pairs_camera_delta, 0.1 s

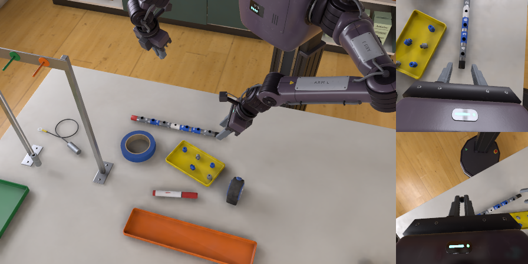R -123 -260 1347, 20 40 89, 78 49 -39, 10. L 79 -6 1341, -48 44 76, 25 -76 60, 46. Base. Camera 1086, 0 -62 -78

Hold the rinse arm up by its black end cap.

R: grip=-10 | L: position x=-2 y=+7 z=+10 | base forward=+0 left=+0 turn_left=+0.0
